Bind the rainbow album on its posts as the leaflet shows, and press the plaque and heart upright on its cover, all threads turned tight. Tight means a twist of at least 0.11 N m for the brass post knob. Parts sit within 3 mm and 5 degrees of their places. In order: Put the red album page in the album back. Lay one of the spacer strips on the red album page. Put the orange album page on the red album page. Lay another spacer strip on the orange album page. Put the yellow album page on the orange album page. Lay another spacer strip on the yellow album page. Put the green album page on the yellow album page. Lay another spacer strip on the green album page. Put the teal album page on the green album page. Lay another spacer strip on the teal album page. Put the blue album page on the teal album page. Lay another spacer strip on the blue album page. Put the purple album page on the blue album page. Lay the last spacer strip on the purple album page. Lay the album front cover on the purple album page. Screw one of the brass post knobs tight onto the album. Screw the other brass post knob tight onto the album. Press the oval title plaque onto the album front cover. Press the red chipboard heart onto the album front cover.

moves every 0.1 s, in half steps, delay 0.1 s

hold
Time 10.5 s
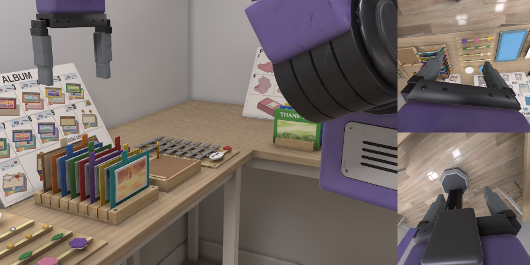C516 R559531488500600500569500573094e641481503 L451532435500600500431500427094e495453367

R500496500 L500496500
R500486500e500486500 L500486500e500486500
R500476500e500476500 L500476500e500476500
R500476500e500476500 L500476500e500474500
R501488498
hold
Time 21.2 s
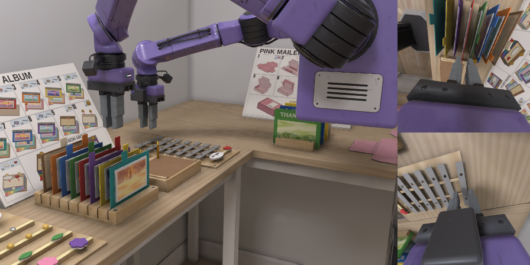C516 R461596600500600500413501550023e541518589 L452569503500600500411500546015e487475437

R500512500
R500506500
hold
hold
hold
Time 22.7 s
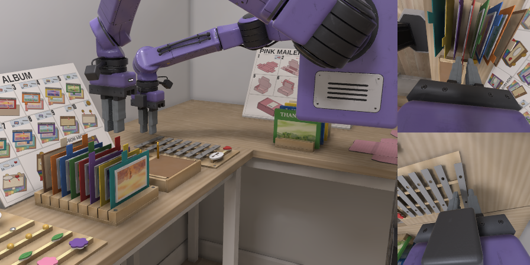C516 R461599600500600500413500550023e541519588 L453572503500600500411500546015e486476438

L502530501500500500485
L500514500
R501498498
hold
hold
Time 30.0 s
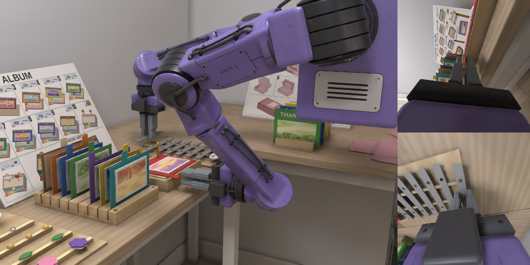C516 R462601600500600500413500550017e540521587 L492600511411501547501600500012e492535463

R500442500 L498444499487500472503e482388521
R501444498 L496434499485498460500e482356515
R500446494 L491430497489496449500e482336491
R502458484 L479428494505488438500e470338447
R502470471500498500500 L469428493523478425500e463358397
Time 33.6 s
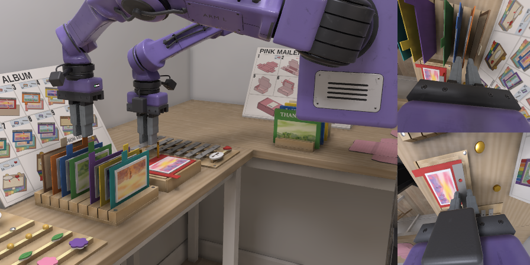C516 R468589538500600500411500546017e535507581 L434576508501600499411501546015e480496443

R503510499
R500514500
R500520500
R498532499 L501504498498500499500
R500544500e496528494 L501500498e499502502
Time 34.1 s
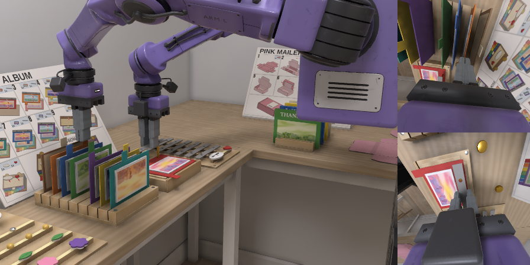C516 R469591538500600500411500546017e534508581 L434578508500600501411499546001e480497443

R500548500e496532494 L501480498e503490499
R500546500500500500510 L501452498
R500530500500500500504 L501410498
R502514501 L503380499
R502504501 L503362499
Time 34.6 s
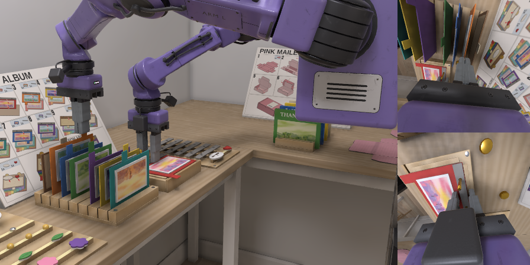C516 R468601538501600500411501546025e533514580 L433571508500600500411500546001e481493442

L502364501
L499382502500502500500e513460498
R498496499 L499410502500510500500
R501480498 L504446501500528500500
R500460500 L509476503500550500500
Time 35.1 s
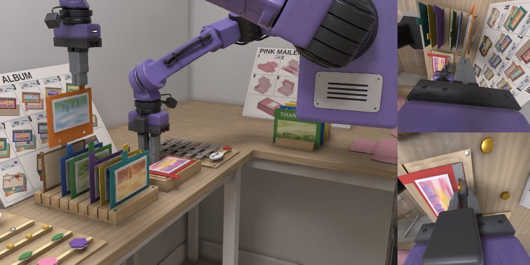C516 R469601538501600500411501546021e533514579 L434544508499600500412500547001e484482441

R500436500e510468514 L521494507500574500500
R501424504 L532500512498590499500
R500436517 L546500514500600500500
R502460537500500500503 L556498516501602504500e493504472
R503484563 L563500519503602514500e493502455
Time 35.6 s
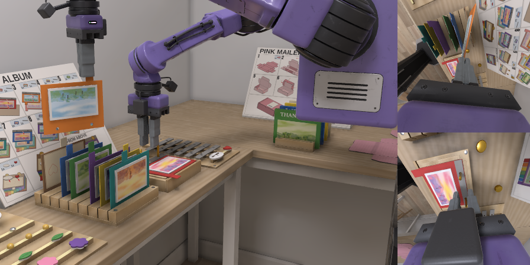C516 R468589539500600500411500546021e535507582 L439541510500600500449500586001e483482439

R505496587 L565498521505602527500e493502444
R504500608 L565498521507602541500
R506502619 L564496523505600551500
R504506623e542514543 L564494523502598560500
R506514625 L564494523496596564500e502496460
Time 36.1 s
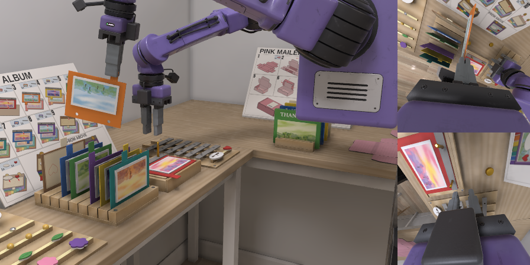C516 R469587558500600500411500546024e542506590 L452541514480597509525496597001e482482427

R506526625 L562498522488594568500e502498477
R504536623 L561506524480590572500e502500494
R503542614 L561518524473584575500e502496518
R503542599 L564536523467578579500e500498540
R504534572 L563560519460572581500e501502568
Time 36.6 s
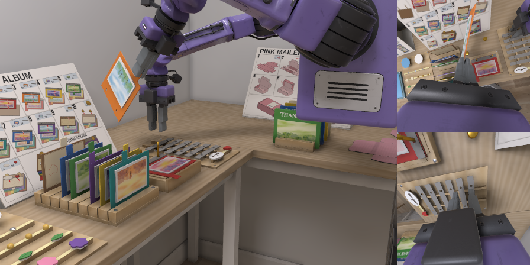C516 R470593584501600500411501546024e549512597 L466542519445579527576533556001e483480423

R501522545 L563578514457568584500e507510598
R501512522 L559594507452558587500e512520626
L558600500454548585500e522540646
R499500502 L553602489466532581500e526570652
L550602484484520573500e528608640
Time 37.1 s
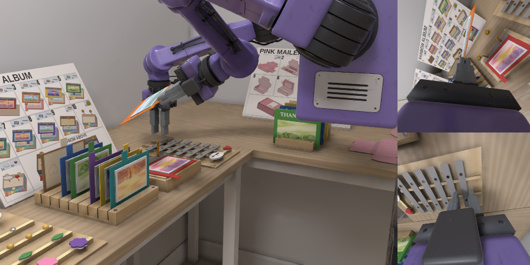C516 R471598595500600500411500546024e550516597 L479559521420546539550587500001e484483445

L542600483503510563500e523642608
Re500500500 L537598486513504552500e520668569
L529588489516502538500e514658531
L522574491512502526500
L513552494507502515500
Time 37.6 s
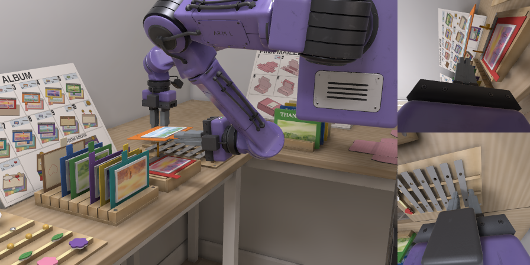C516 R470598595500600500411500546024e550516597 L488581518411507545506600497001e489513467

L505534498
L502518501
L500508500
hold
hold
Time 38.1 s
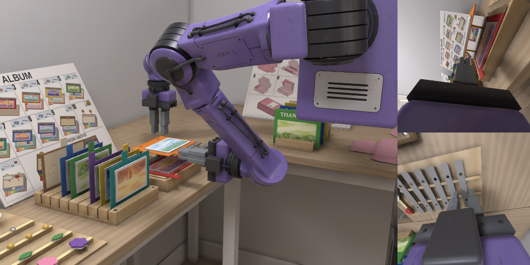C516 R470598595500600500411500546024e550516597 L489589518411500546499600500001e491524467

hold
hold
R500504500
R500510500 L500502500
R500522500 L500506500500498500500
R501532498 L500510500
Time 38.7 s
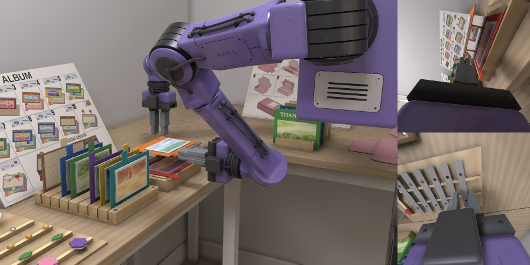C516 R470599595500600500411500546024e550516597 L489589518411500546500600500001e491524467

R501540498 L500514500
R500538500 L500518500
R500528500 L500526500
R500516500 L498534499e512524507
L501542498e510534497
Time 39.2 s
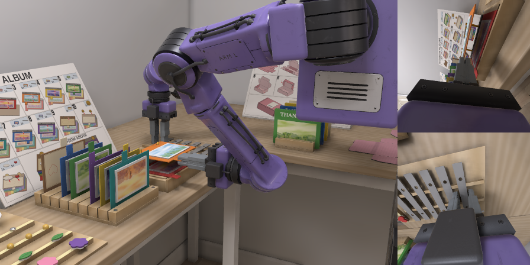C516 R470606595500600500411500546024e548519595 L489593518411500545500600500001e493527468

R500500500500500500476 L501542498e506538489
L501532498e505530491
L500518500501500498511
R500500500
hold
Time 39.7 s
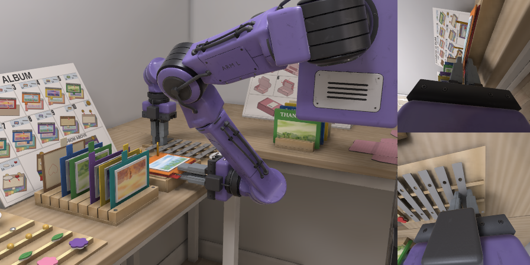C516 R470606595500600500411500546017e548520595 L489600518411500545500600500012e494533467

hold
L501500498
hold
L503500499
R500498500 L513500494
R500494500 L523500489
R500484500 L526498486
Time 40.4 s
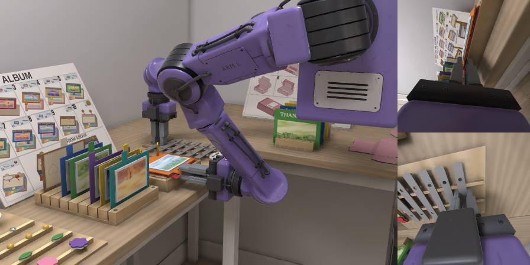C516 R470606595500600500411500546017e548520595 L491600517411500545500600500012e494534467

R501470498 L521496489
R501458498 L513486492498500499500
R500448500 L503474497498500495500
R500444500 L500456500493500485500e478436507
R500442500 L497444501487500472503e476396515
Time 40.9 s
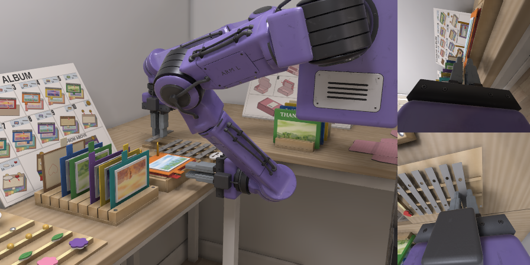C516 R470599595500600500411500546017e549516596 L494597515411503545502600499012e493536463

R501444498 L497436497485500460500e475366510
R499446496 L496434492489496449500
R501458485 L488432485504488437500e460358445
R499470472 L480430478523478425500e452380398
R500484453 L469430469540464419500e449404358
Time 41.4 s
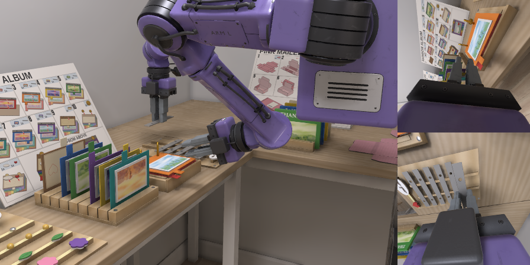C516 R470587593500600500411500546017e551510598 L492583514416536541537593494015e487509462

R497492437 L460428462550452414500e456426327
R497498420e487496489 L456434458550440414500e471448321
R497500408e482498485 L452440455548434415500e489468324
R497500397e477496481 L453454453542426419500e503484350
R498500395e473494475 L453470453537420422500e510500374
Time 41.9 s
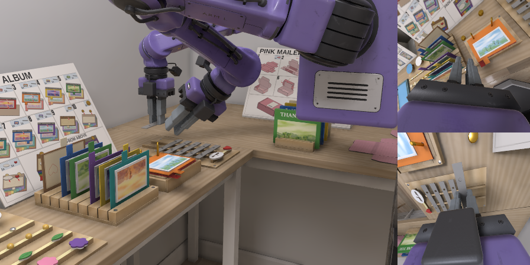C516 R470586578500600500411500546017e549508596 L484569505438572531576547545015e478493428

R496500392e470494472 L453486453529414425500
R496500394 L453498453522410427500
R496502394 L454504451514406431500
R498502399 L456506452509402435500e509502469
R497504408 L457504455500400441500e505500487
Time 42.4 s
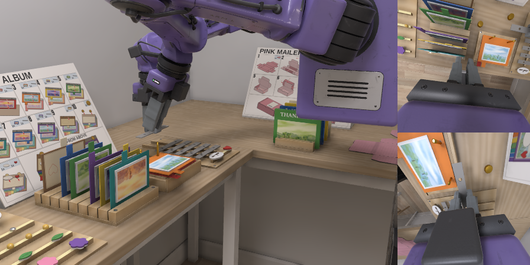C516 R469586554500600500411500546017e542506590 L473567495470594515539498592015e481493407

R500508419 L461502460496398447500e502496501
R499512438 L462500469492398457500e500488513
R499514455 L464500481494398470500e499484521
R499512472 L469498493495398483500e499478525
L472498501498398493500e502474524
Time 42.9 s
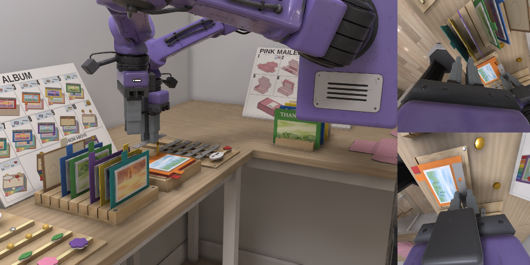C516 R469588539501600500411500546017e536507583 L465568487498600501461498592015e481492407

R502504494 L478500507499404497500e503476522
L483500507500412500500e503478520
R500500500 L489500507500436500500e502486513
L492498504500460500500
L499500502500482500500
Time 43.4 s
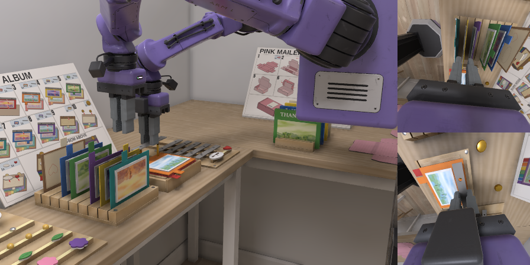C516 R469589538500600500411500546017e535507582 L460568489500600500414500550015e482487411

L500500500
hold
hold
L500512500
R502502501 L502526501
R502506501 L503544499
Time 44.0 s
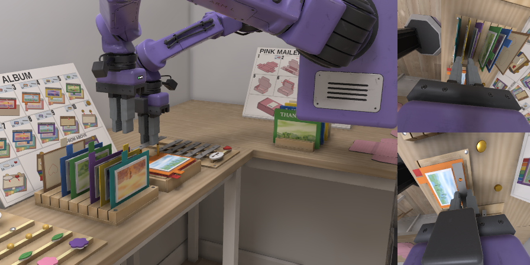C516 R469589538500600500411500546017e535507582 L460568489500600500411500546015e482486412

R500510500 L500554500
R500514500 L500548500
R500518500 L500534500499500502485
R500530500 L500516500
R500538500
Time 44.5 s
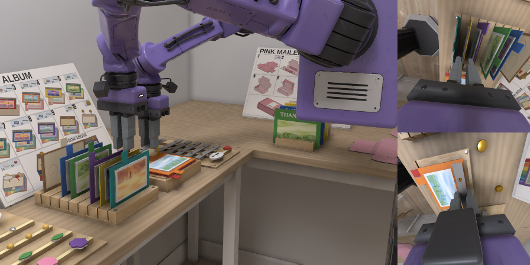C516 R469591538501600500411500546017e535508581 L460578489500600500411500546003e480490414

R500542500
R500540500500500500510
R500528500500500500504 L500506500
R500514500 L503502499
L503482499e502498494
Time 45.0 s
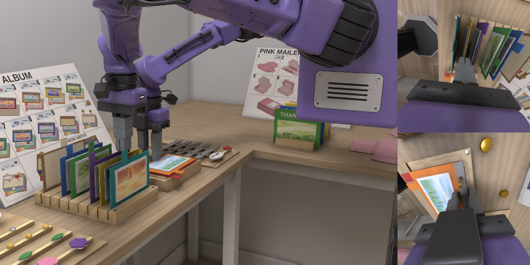C516 R469600538501600500411501546020e534512580 L460578489499600500411499546001e480490414

L502454501
L500412500
R500500500 L500382500
R500486500 L500364500e525444484
R500468500e505488508 L500362500e526448488
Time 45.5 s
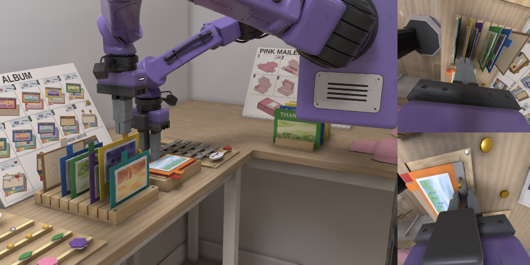C516 R469600538501600500411501546021e534512580 L460565488499600500411499546001e482485412

R499442502e508474513 L500382500499502497500e522458493
R501430504e512466515 L502408501499508497500
R503442516 L503446503500528500500
R507464534500500500503 L505474508500550500500
R511486564 L514494516500574500500
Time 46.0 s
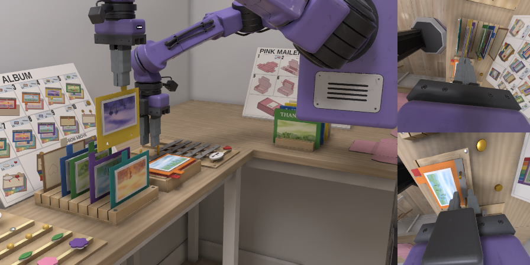C516 R469589539500600500411500546021e535507582 L461542489500600500414500551001e487476410

R515496588e541500547 L521500525500590500500e485524512
R519502607e549506554 L530502534499600502500e481528517
R521504618e553508553 L538500541501602504500e482528519
R522510623e553510549 L541500545503602516500e486524516
R522520623e550514544 L542500547505602527500e490520509
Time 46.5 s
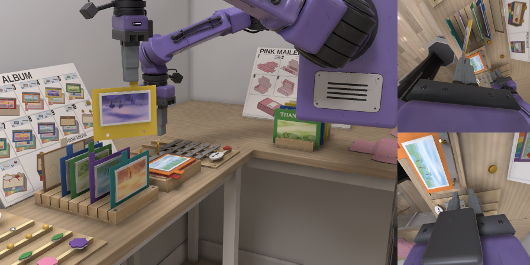C516 R472587557500600500411500546024e544507592 L465541494499600500463499593001e484481412

R522532621e546520538 L540498548507602541500e492518505
R522540616e540524530 L537496552507602551500e492518505
R518542602 L536496553502600560500e492514510
R514538584 L536496553496596564500e493510519
R510526555 L537498552487592570500e494506534
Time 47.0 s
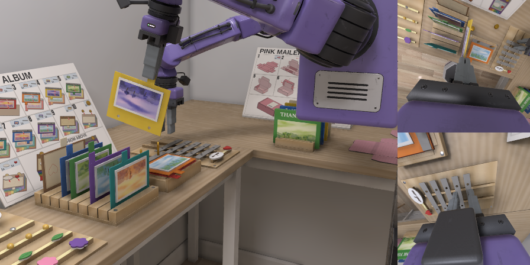C516 R477594583500600500411501546024e554511600 L474541505472595513540499592001e482485414

R506514532 L537504550480588572500e494504545
L539518550475584576500e495504562
L539536550468580578500e497506580
R500500500 L538560548462574582500e500510600
L536580543457566584500e508516620
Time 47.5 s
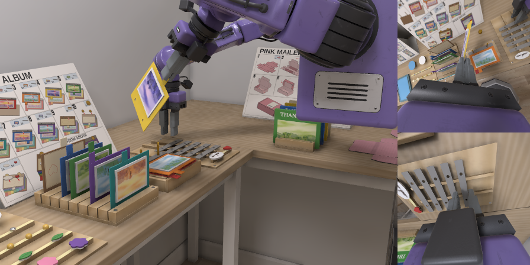C516 R478597591500600500411500546024e556513601 L482543516439573530577545545001e481486426

L533594531453558587500e517526634
L529600521453548587500e530538645
L523604508466532581500e536562641
L517604500484518573500e539594627
L515604495501508562500e536624600
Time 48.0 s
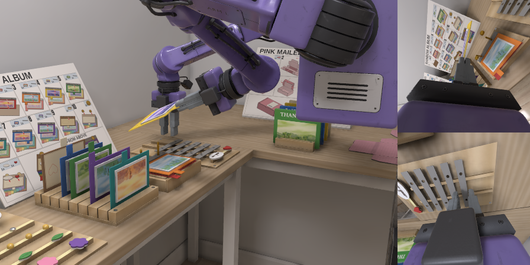C516 R478598591500600500411500546024e556513601 L489563523417538542539592494001e485492454

L512598496513504552500e532648565
L512588496516502538500
L510576495514502526500
L506556496
L501538496
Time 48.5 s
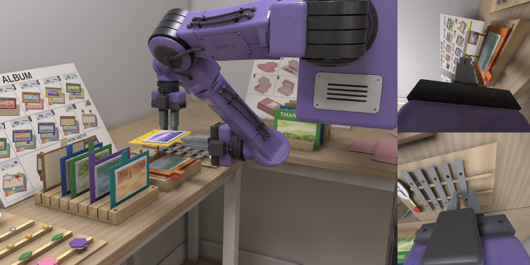C516 R478598591500600500411500546024e556513601 L491584523411503546503600498001e491520468

hold
L500508500500500500500
hold
hold
hold
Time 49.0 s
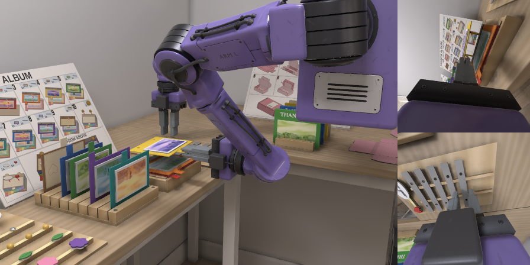C516 R478598591500600500411500546024e556513601 L492589522411500546500600500001e493525469

L501500498500504500500e496498494
L503500499500508500500e493496491
L503500497500512500500e493494491
L505500498500512500500
hold
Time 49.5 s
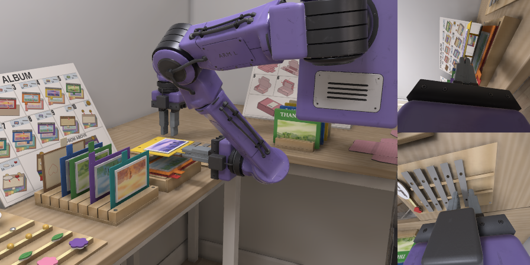C516 R478598591500600500411500546024e556513601 L492589522414500550500600500001e492525468

L503500499500504500500
hold
hold
R500504500 L499500502
R500510500
R500522500 L499504502e496510492
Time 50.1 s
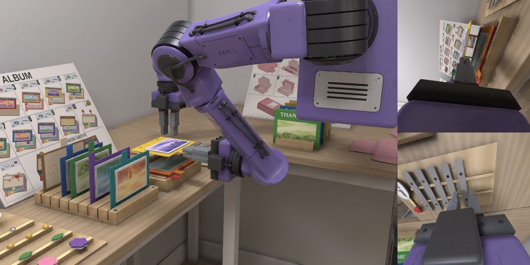C516 R478598591500600500411500546024e556513601 L492589522415500553500600500001e492524469

R500532500 L499510502e496520488
R500540500 L500514500e496520488
R501538498 L501518498e499520491
R500528500 L501524498e505522498
R500516500 L500532500e509522503
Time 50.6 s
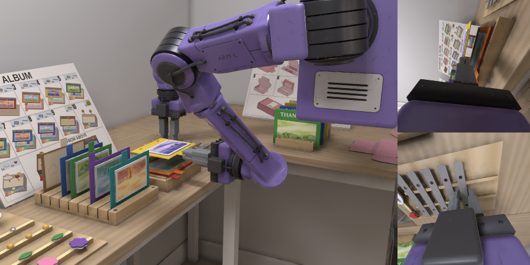C516 R478604591500600500411500546024e554516600 L492591522415500553500600500001e492527467

L500536500e512524507
R500502500500500500476 L500536500
R500500500 L501528498
L500516500500500500511e504516495
hold
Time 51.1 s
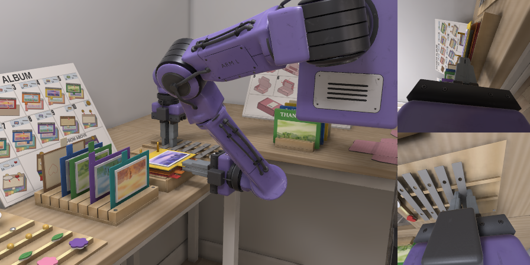C516 R478607591501600500411501546017e554517600 L492598522415500553500600500001e494532468

hold
hold
L503500499
R500498500 L513500494
R500494500 L524500487
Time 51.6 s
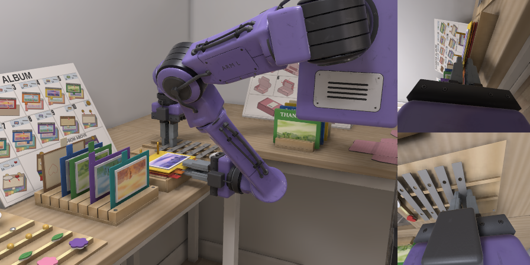C516 R478607591501600500411501546017e554517600 L492599522415500553500600500012e494533467

R500482500 L526498486
R501470498 L521496489
R501458498 L513486492501500498500
R500450500 L506474496498500493500
R500444500 L500458500493500483500
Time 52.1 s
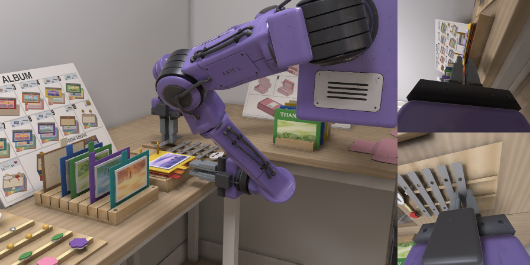C516 R478602591500600500411500546017e555515601 L497598520415500552500600500012e494536464

R500442500 L498448499487500470503e471404504
R501444498 L494438498487500459500
R499446496 L490436492491498450500
R497458486 L480434484506490436500e462360446
R495470473e498492499 L468432478525478426500e454378403
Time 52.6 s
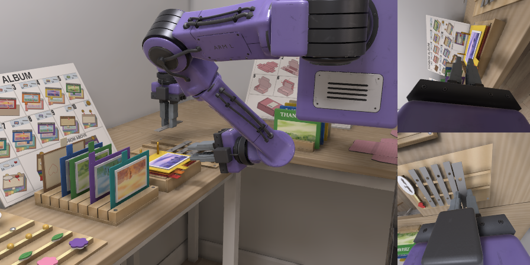C516 R478590591500600500411500546017e557509602 L496587519418524552524597493015e488515464

R492484457 L450430469541464415500e452400357
R490494441 L435430462549452411500e459420326
R487498425 L426434456551442412500e474442314
R485498412 L422442452548436415500e493464321
R483498405 L422456451543428418500e505482345
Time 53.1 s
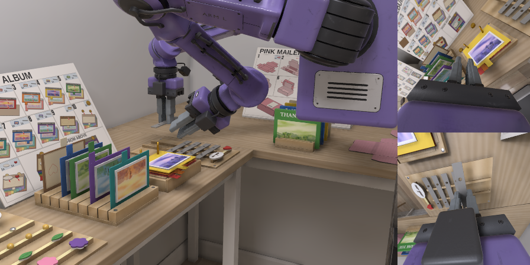C516 R476586581501600500411501546017e554507600 L485572512431559543572562530015e479494434

R485500401 L422472451536422417500e512498373
R483500400 L423488449529416421500
R483502400 L423500449523414423500
R482502402 L425504449515410429500
R483502405e458500457 L427504450508406431500e504502484
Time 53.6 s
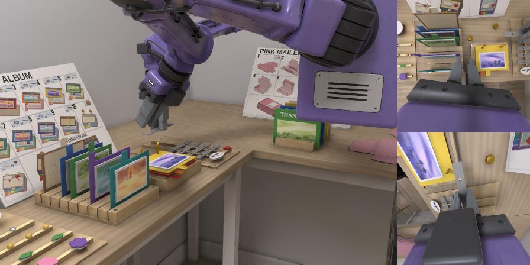C516 R472586560501600500411500546017e545506593 L468567501455585528558504582015e481492408

R485504414e464504459 L429504451500402434500e499496508
R489508426e469508463 L433504457495400438500e494496530
R491512443 L436502471492400450500e492490546
R494514457 L442500483492400463500e491490554
R496512475 L448500498494398476500e493490555
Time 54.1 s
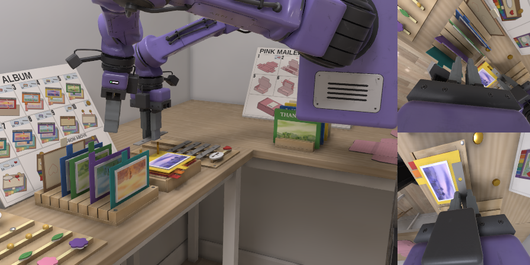C516 R469587542501600500411501546017e537506584 L452568491488599508484490598015e481491409

R498508487499500502500 L452498508497398486500e495490554
L462500512497404490500e497490550
L472500513498414493500e500488542
L481500510499438497500e500492530
L490500505498460499500
